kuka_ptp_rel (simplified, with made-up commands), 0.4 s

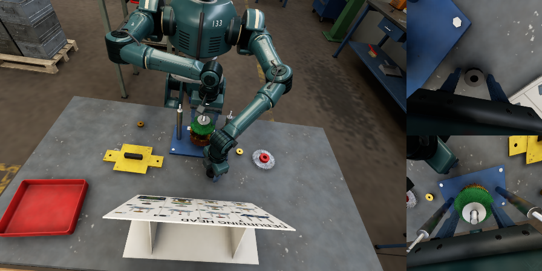R joints 95 5 -92 87 -85 89 -99, 422 56 156, -1 0 -100, 0 -100 0, 73. L joints 89 16 -115 62 -78 67 -15, 568 115 12, 0 0 -100, 86 51 0, 59. Torso joints 430. Base. Camera 949 25 713, -63 5 -78, -7 99 12

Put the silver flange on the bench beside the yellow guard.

R: PTP_REL {A1 -0.01, A2 -0.01, A3 0.00, A4 0.00, A5 -0.01, A6 0.01, A7 -0.24}
R: GRIP(39.6)
